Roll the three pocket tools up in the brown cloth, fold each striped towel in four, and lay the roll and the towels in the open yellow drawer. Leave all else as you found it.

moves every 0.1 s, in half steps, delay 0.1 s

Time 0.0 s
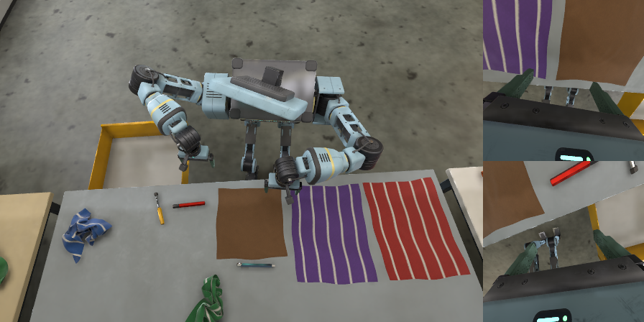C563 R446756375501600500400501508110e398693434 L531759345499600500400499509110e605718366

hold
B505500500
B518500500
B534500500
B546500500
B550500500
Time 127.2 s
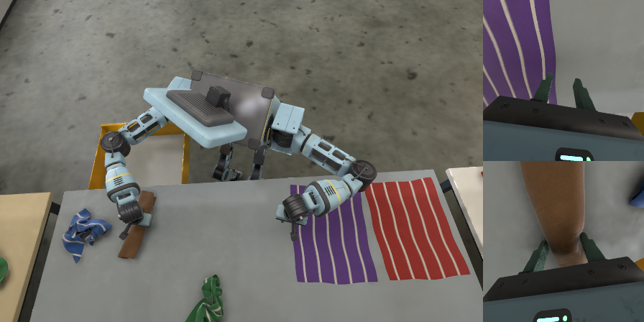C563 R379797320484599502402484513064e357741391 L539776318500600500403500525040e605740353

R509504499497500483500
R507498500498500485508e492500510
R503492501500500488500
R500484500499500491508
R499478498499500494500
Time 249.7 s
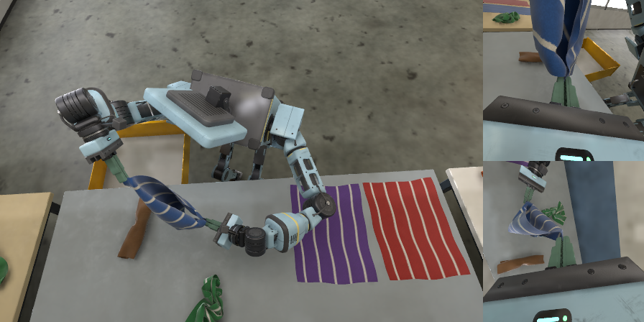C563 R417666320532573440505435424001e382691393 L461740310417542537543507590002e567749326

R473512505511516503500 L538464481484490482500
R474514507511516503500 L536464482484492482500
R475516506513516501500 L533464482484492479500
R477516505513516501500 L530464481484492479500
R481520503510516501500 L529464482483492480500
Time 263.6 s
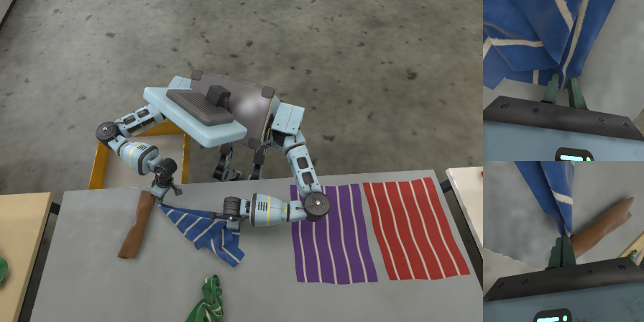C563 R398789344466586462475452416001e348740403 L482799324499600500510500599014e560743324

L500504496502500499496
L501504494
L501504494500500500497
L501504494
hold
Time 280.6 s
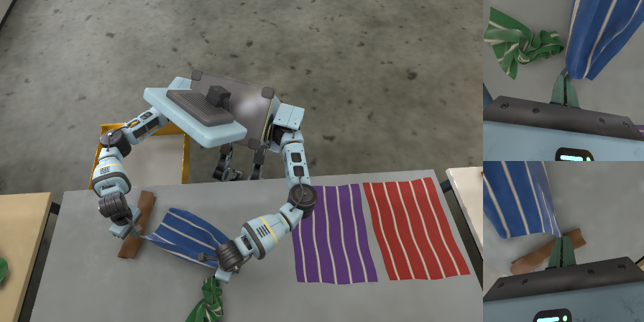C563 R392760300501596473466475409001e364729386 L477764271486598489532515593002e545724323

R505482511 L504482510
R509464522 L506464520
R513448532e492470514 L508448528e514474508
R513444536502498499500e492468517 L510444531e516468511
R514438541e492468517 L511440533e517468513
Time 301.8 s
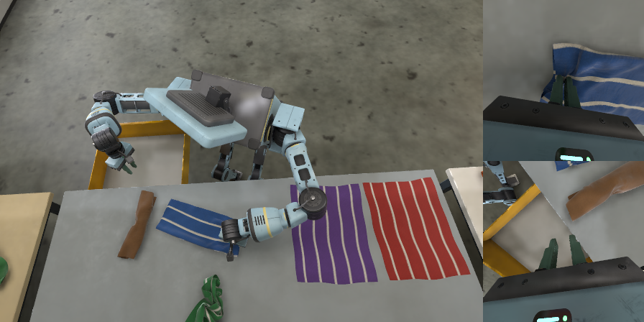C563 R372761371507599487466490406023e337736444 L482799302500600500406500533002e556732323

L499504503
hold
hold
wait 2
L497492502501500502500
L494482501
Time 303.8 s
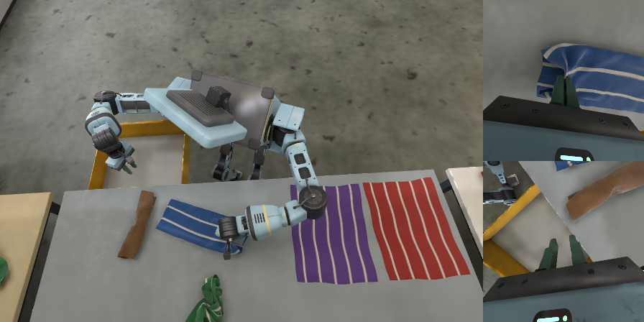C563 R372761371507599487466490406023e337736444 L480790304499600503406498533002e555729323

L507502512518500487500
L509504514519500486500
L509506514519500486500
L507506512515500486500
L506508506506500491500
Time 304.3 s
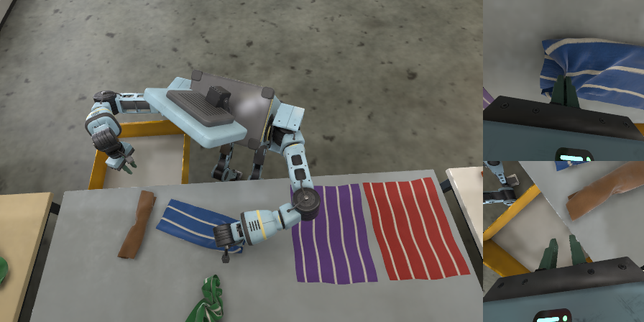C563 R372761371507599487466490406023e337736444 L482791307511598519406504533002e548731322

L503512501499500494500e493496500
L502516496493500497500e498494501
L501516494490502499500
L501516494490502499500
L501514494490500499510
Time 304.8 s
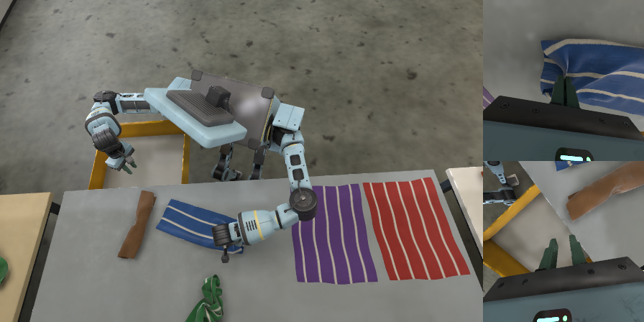C563 R372761371507599487466490406023e337736444 L483795306514598514406509534002e548731322

L500510493488500500505
L500506493488502503507
L502502492489502505500
L503502493489502505513
L503502493489500505500
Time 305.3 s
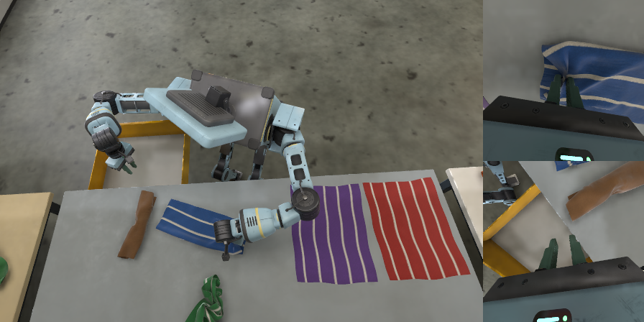C563 R372761371507599487466490406023e337736444 L483796304511599503406510534018e550730322

L503502493488500503507
L505500492490502504500
L510500494497502502507
L516500492498500501500
L519500493500500500507
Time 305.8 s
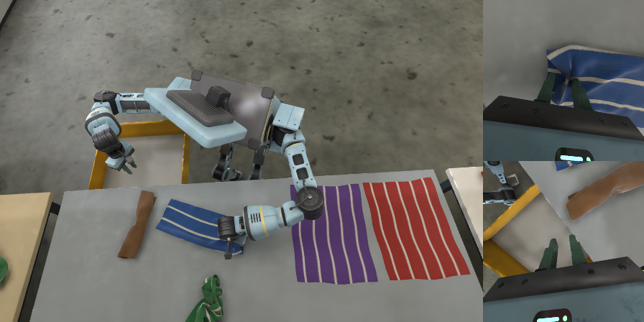C563 R372761371507599487466490406023e337736444 L485797302509600497406510533032e554730323

L522500493
L522498493500500500505
L517492494
L512484497501500502504
L510470496501500506500e519486507
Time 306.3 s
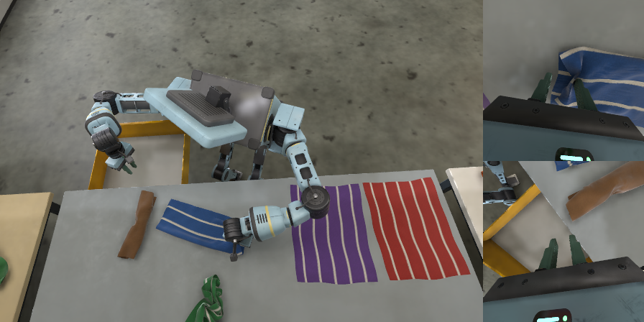C563 R372761371507599487466490406023e337736444 L490795301508600497406509534048e559730324

L508456497501500506505e514478508
L497450499501500506500
L486452504503500505507
L463454509502500503500
L440454514502500503506
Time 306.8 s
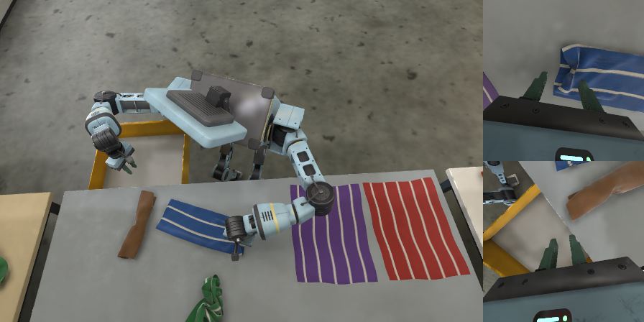C563 R372761371507599487466490406023e337736444 L487783301503600499406504534060e559725325

L421458521502500503500e439476493
L413466524500498504506e430478494
L414480525e427482496
L417490526501500502506
L411498527
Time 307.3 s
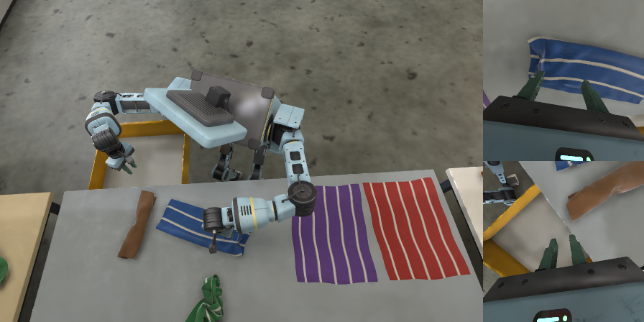C563 R372761371507599487466490406023e337736444 L465775308501600500406501533078e541720324

L410506530499500503506
L424508526
L446504520e450496507
L471502511
hold
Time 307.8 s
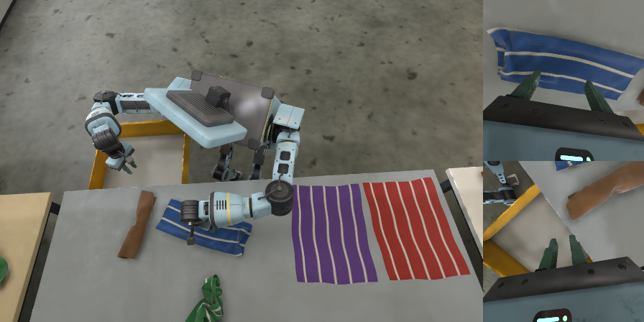C563 R372761371507599487466490406023e337736444 L448776314500600500406500533084e525720325

hold
L502500499
hold
hold
L497522502
L493546507
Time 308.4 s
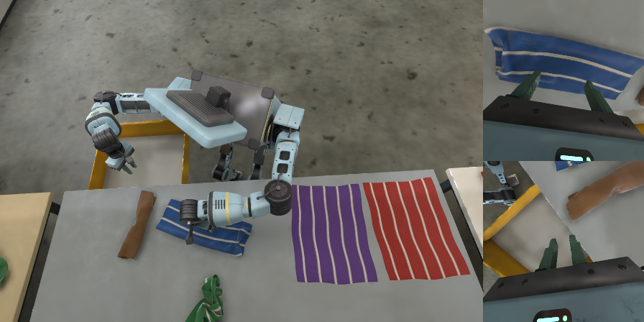C563 R372761371507599487466490406023e337736444 L448778314500600500406500533084e525721325

L488570510
L488578510
L491568508
L493550504e492522498
L497534502e493510500
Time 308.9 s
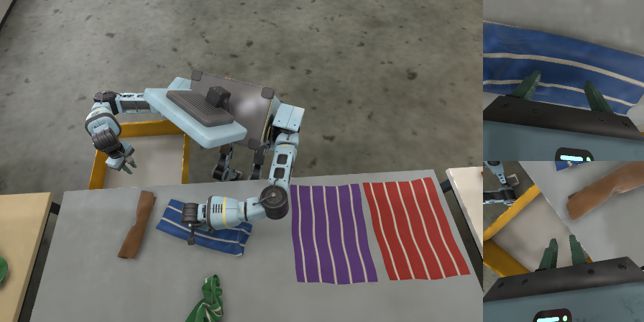C563 R372761371507599487466490406023e337736444 L445795316500600500406500533084e522730324

L498522501
L500516500
L500512500
L500508500
L500504500500500500497
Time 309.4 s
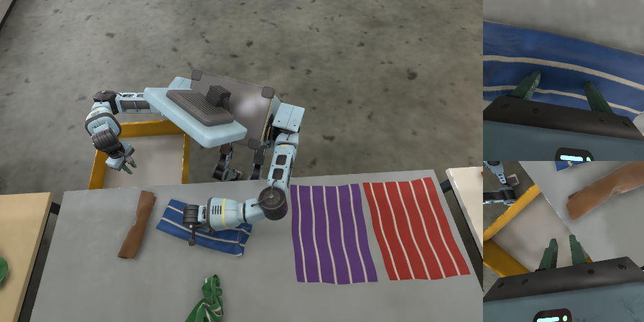C563 R372761371507599487466490406023e337735444 L445799316499600500406500533084e521732323

hold
L500504500502500499490
hold
L502504499499500498503
hold
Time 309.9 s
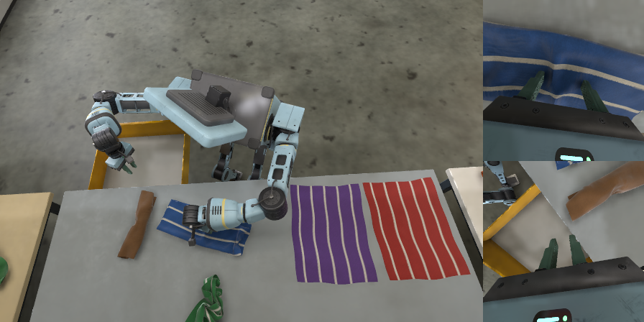C563 R372761371507599487466490406023e337735444 L445799316500600500406500533072e521732323

hold
L502504499500500500494
hold
hold
hold
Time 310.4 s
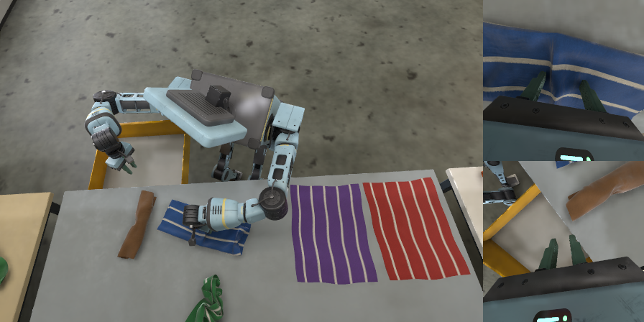C563 R372761371507599487466490406023e337735444 L445799316499600500406499533066e521732323

L501504502501500497492
hold
hold
hold
L502504499500500500493
hold
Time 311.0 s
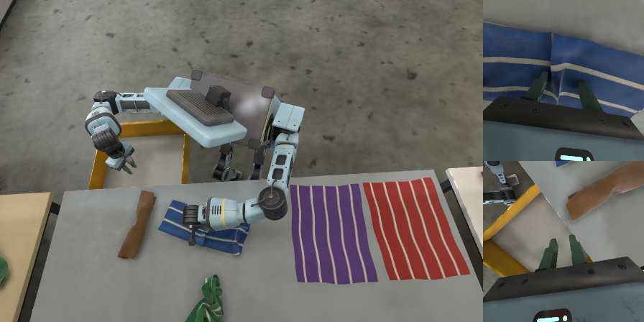C563 R372761371507599487466490406023e337735444 L445799317500600500406500533052e521732323

hold
hold
L500504500500500500491
hold
L502504499501500497503
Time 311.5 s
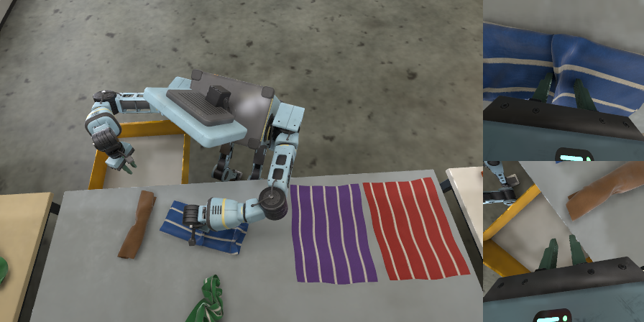C563 R372761371507599487466490406023e337735444 L445799316499600500406499533042e521732323

hold
L501504502500500500500
hold
L500504500500500500490
L500504500502502499490
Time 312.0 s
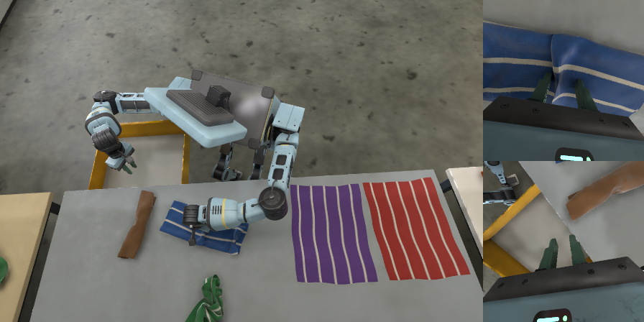C563 R372761371507599487466490406023e337735444 L445799316499600500406500533044e521732323

L500504500502502499490
hold
L501504502499500498503
L503504501499498498494
hold
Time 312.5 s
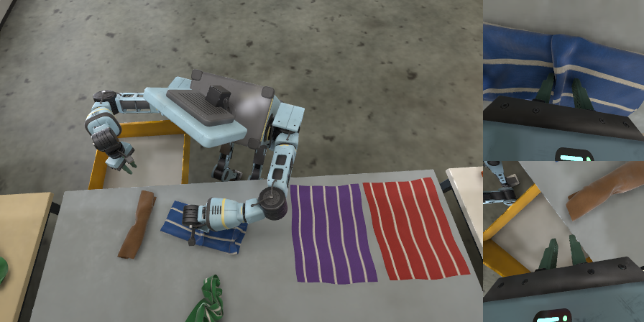C563 R372761371507599487466490406023e337735444 L445799316500600500406500533033e521732323

L500504500500500500500
hold
L502504499500500500491
hold
hold
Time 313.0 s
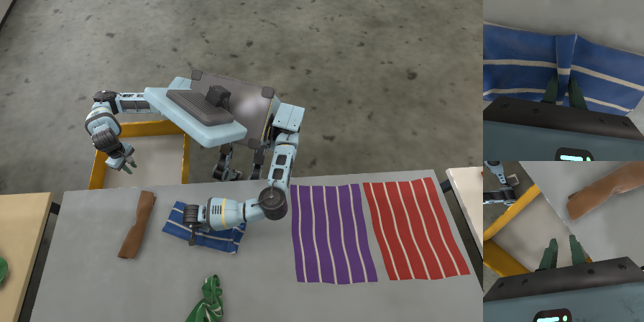C563 R372761371507599487466490406023e337735444 L445799316499600499406500533020e521732323

hold
L500504500502500499493
hold
hold
hold
L500504500500500500494
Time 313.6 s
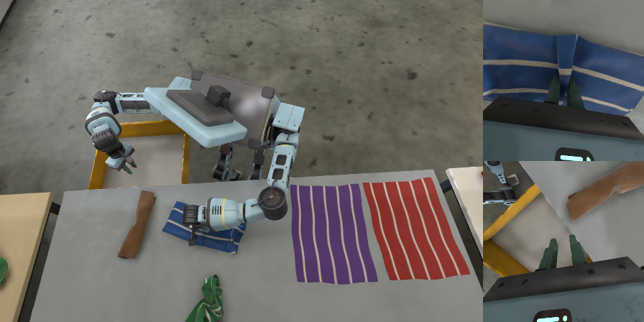C563 R372761371507599487466490406023e337735444 L445799316500600500406500533013e521732323

hold
hold
hold
L500504500500500500495
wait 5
L497482502501500502500
L492458503503500505500
L487440501501500506500
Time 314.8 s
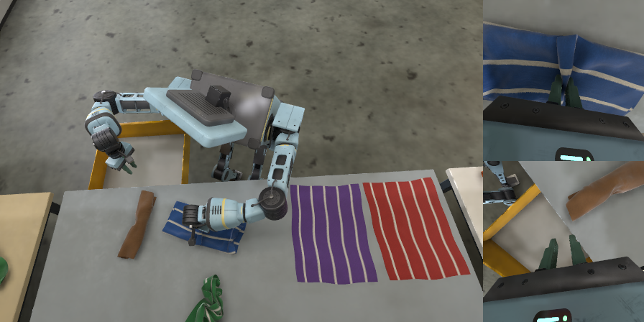C563 R372761371507599487466490406023e337735444 L444796317499600500406499533009e522731323

L484436501501500506500e497468507
L479438504503500508500
L475440506504500510500
L471440506504500510500
L467444507504500510500
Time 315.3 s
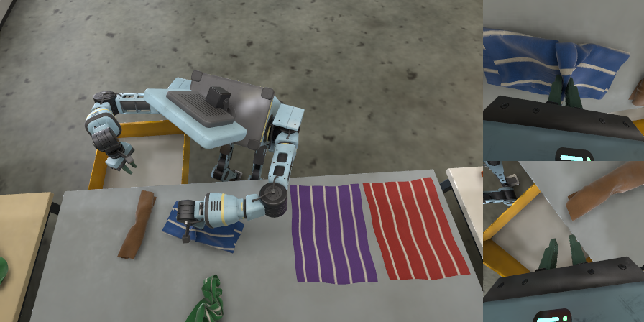C563 R372761371507599487466490406023e337736444 L439780318492600503406491533009e520724325

L462444507504500510500
L460446508504500510500e477478512
L459450509504500510500
L459454509504500510500
L460464511503500508500
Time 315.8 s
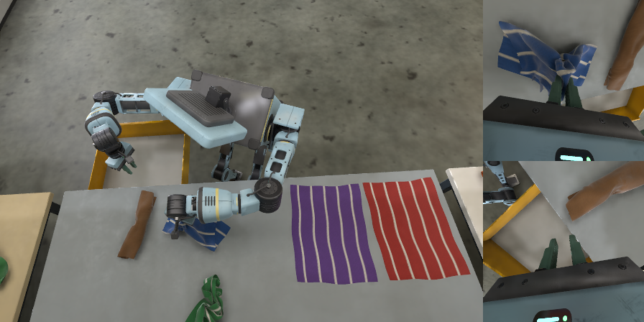C563 R372761371507599487466490406023e337736444 L429765320483598506407482533009e513719328

L461468510501500509500
L461474510501500509500
L460476508503500508500
L459478509503500508500
L458480512503500508500
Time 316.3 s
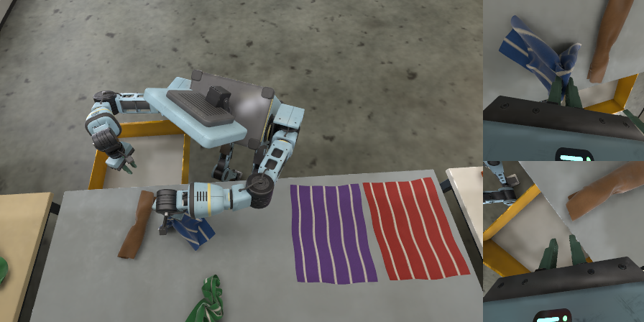C563 R372761371507599487466490406023e337736444 L418757323476597508409475532009e505718332

L460482511501500506500
L461484510501500506500e470492519
L464484511503500508500
L466484510503500508500
L470488509501500506500
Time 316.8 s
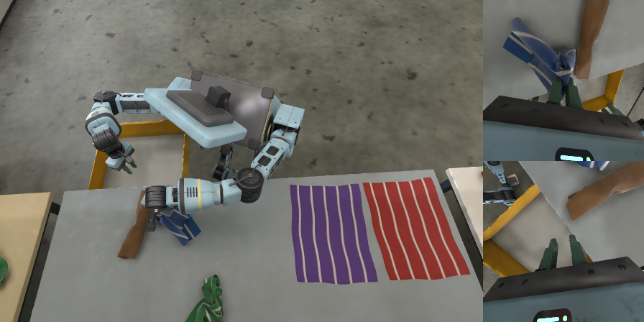C563 R372761371507599487466490406023e337736444 L408753326470595511411468532009e497717336

L475490509501500506500
L486494504
hold
hold
L500500500
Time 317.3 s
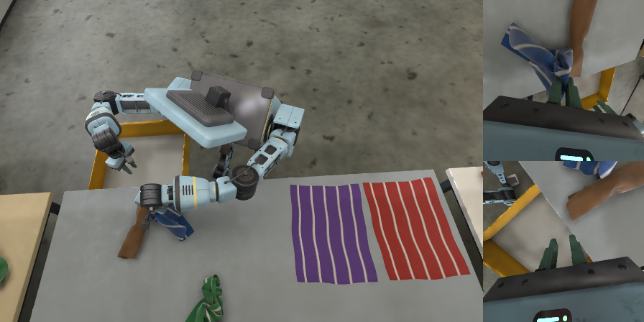C563 R372761371507599487466490406023e337736444 L404751327467594512412465531009e495717338

hold
hold
hold
hold
hold
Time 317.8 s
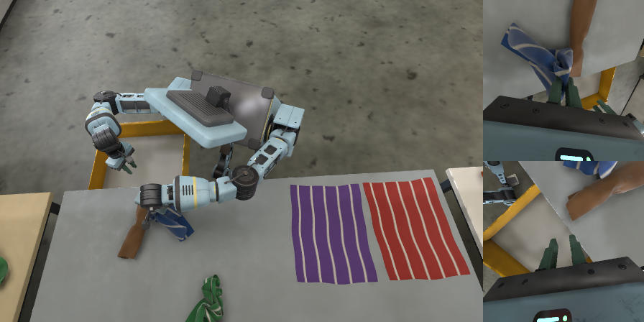C563 R372761371507599487466490406023e337736444 L404751327467594512412465531009e495717338

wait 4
L516508495501500502500
L531518490
L543526482501500502500
L549532484501500502500e560510467
L550534483501500502500
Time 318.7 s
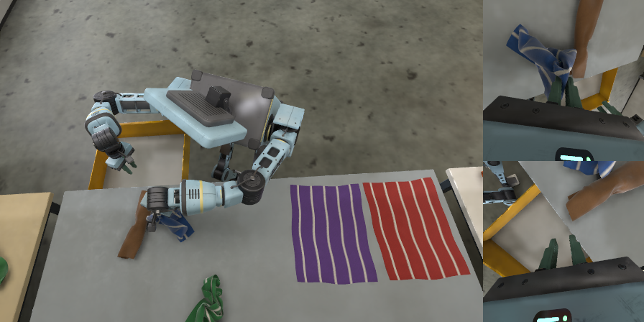C563 R372761371507599487466490406023e337736444 L411755325466593512412464531009e506720331

L550530483
L549532484501500502500
L545532486
L545532486
L544532487
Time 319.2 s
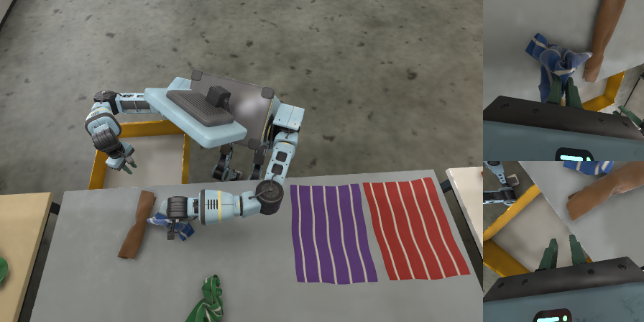C563 R372761371507599487466490406023e337736444 L424764320464593512413462531009e520725325

L544532487503500501500
L544532487e546512490
L545532486e549514491
L545530486e550514493
L547530485501500502500
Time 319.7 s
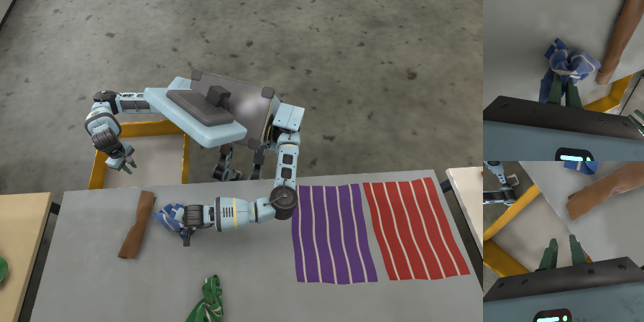C563 R372761371507599487466490406023e337736444 L434771317464592513413461530009e530728322

L549526484
L551528484501500502500
L553528483
L555528482501502502500
L555528482
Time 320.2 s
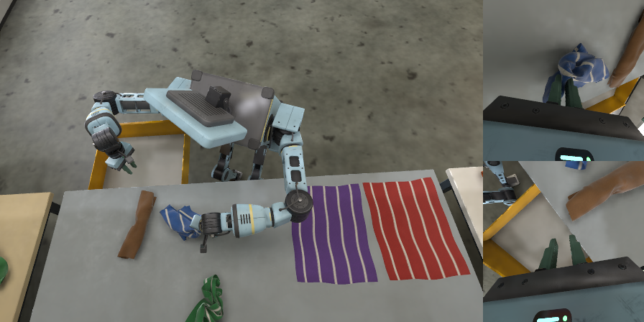C563 R372761371507599487466490406023e337736444 L449780312462592513414460530009e547735321

L555528482501500502500
L553526483e553510509
L550524485501500502500
L544520487500500504500
L540520489
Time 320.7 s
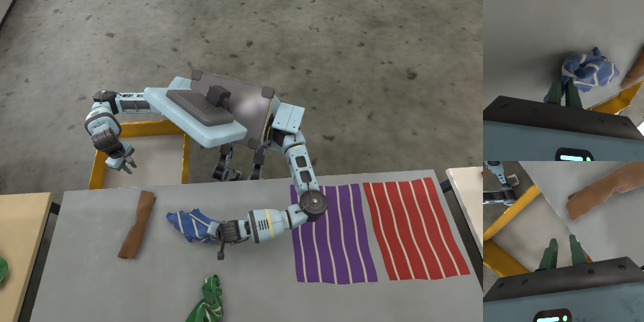C563 R372761371507599487466490406023e337735444 L463787307460591514415458530009e560739324

L532516491501500502500
L517508494
L505502497
hold
hold
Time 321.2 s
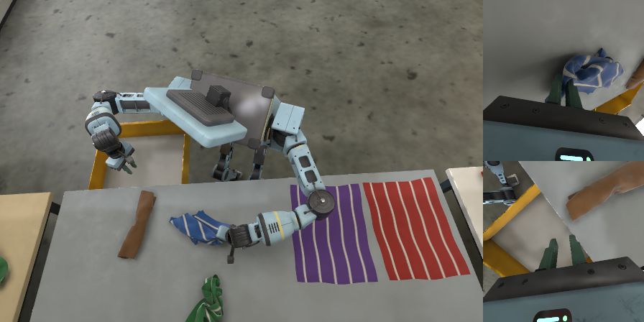C563 R372761371507599487466490406023e337735444 L469790305459590514415457530009e564741325

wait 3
R512504493502516499503 L500500500501500502500
R524506485504532500504 L502500499500500504500
R532508480504540500500 L502500499501500506500
R536508478504540500506 L502500499
R539508476503540498500 L502500499502500503500
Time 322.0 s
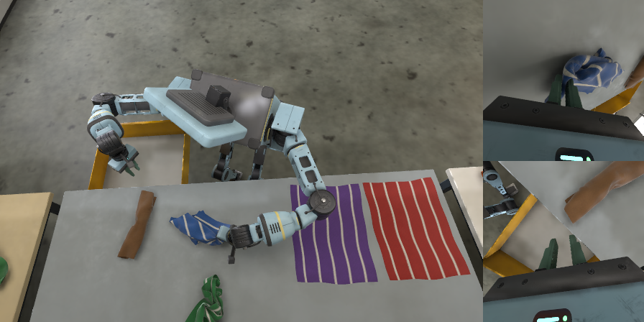C563 R377762368504599488446492416027e337735437 L469790305456589515416454530009e565742325

R541508474503540498500 L502500499500500504500
R544510472503538498500e511488453 L504502500501500506500
R547510470504538500504e516484447 Le509502504
R550510471504540500500 L503500501502500503500
R552510470502540499500 L502498499500500504500
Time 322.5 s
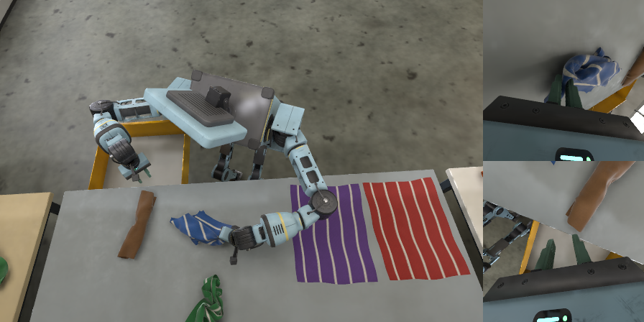C563 R389765361501600490419495441033e341732422 L470790305453587516418450529009e567743326

R554514469503540498500 L503504498503500505500
R556514465503538498503 L503502498503500505500
R558514464504538500500 L503502498500500504500
R559514466504540500500e533486439 L503500501500500504500
R559516466502540499500 L503500501500500504500
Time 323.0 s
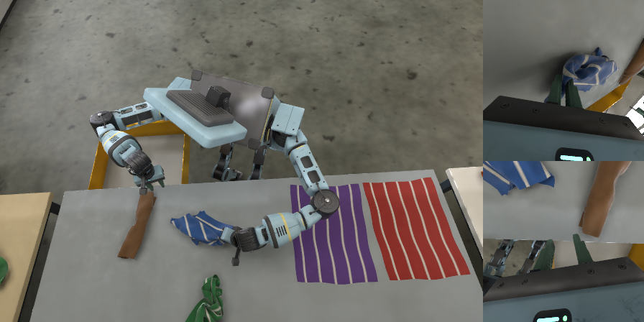C563 R404768352499600493403498474036e348729405 L470790305450585518420447528009e569744326

R560516464502540499503 L503500498502500503500
R561518466503538498500 L503502498503500505500
R562520463503538498500 L502502499501500506500
R570526461502536499500 L503502501501500506500
R579532457502534499500e561500438 L503502501503500508500
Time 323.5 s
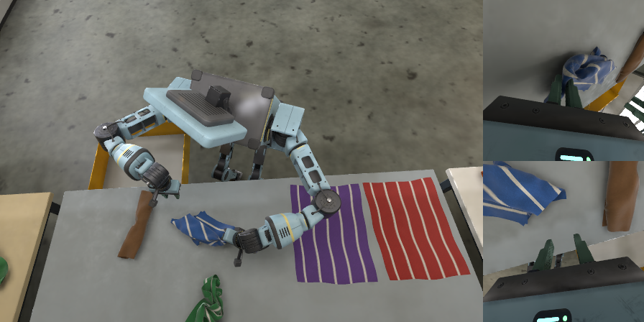C563 R421773343499600497401499510039e360729389 L471790304446582519423442528009e571746327

R583536455502534499500 L503504498503500508500
R581538456502534499500 L503504498503500508500
R573534462503534498500 L502502499503500508500
R560528467502532499500 L500502500503500508500
R535516480500520500500
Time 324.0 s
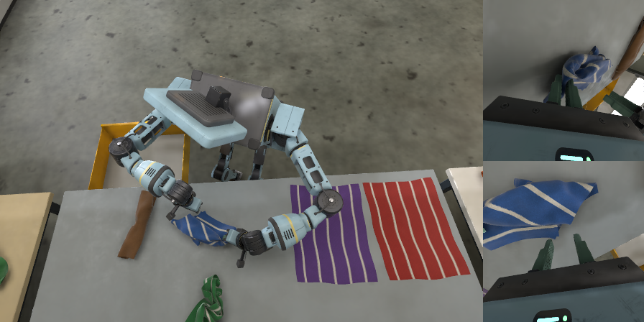C563 R442783332499600500409500541039e378732374 L472791304440577521427436526009e574749328

hold
hold
hold
hold
R511526498
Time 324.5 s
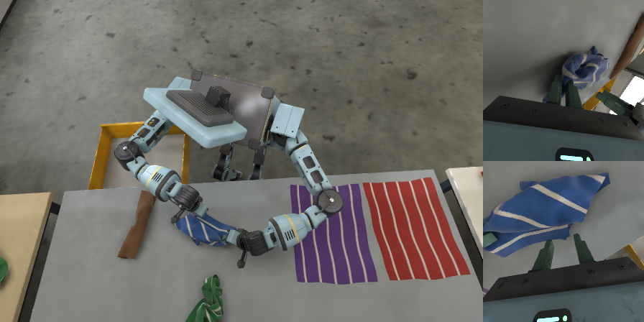C563 R445784330499600500411500546039e380732373 L472791304439576521428435526009e574749329

R519554497e512524490
R519562497e514526489 Le500496500
R513552499e510522494
R507534500 L500498500
R504524502
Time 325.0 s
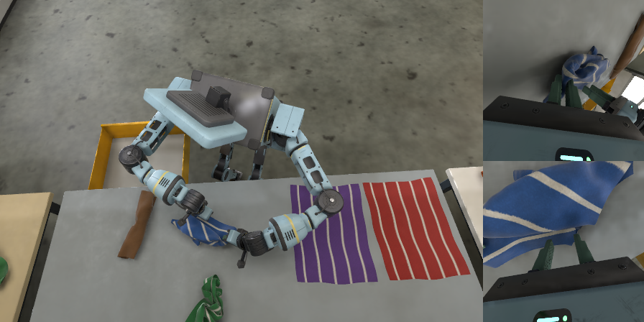C563 R449796330500600500411500546039e383738371 L472791304439576521428435526009e574748329

R502514499
R500510500500500500497
R500506500500500500509
hold
R500506500500500500493
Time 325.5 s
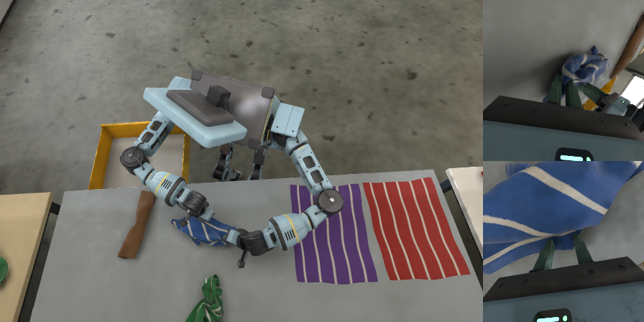C563 R449799330500600499411500546038e383739371 L472791304439576521428435526009e574748329

hold
hold
hold
R501506502502500499494
R503506501
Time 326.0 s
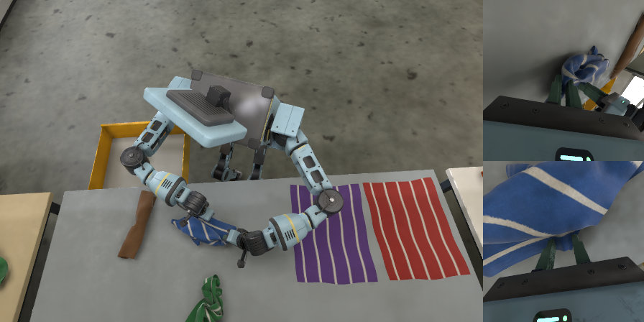C563 R449799330499600499411500546026e383739371 L472791304439576521428435526009e574748329

R502506499500500500494
R503506498
R503506498500500500494
R504506500502500499500
R504506500502500499495
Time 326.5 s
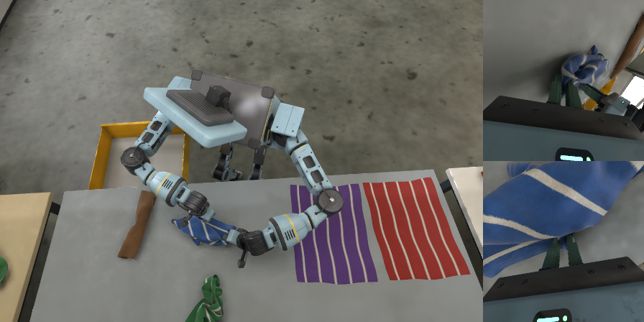C563 R450799330499600499411500546015e384740371 L472791304439576521428435526009e574748329

R503506498
R503506498500500500496
R503506498
R502506499500500500504
hold
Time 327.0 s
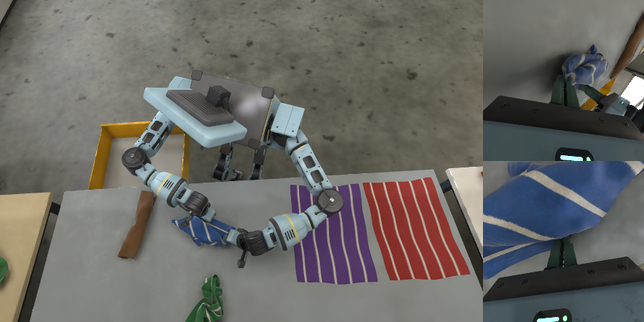C563 R451799329499600499411500546004e384740370 L472791304439576521428435526003e574749329

R500506500502500499495
R500506500
hold
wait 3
R500504500
R497494502
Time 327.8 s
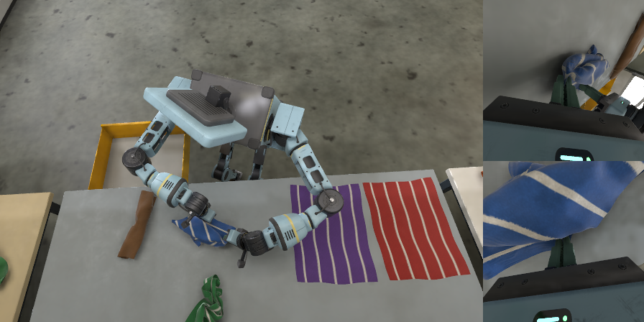C563 R451799329500600500411500546002e385740370 L472791304439576521428435526003e574749329

R495480503
R493466504
R492456505
R490460504
R492472503
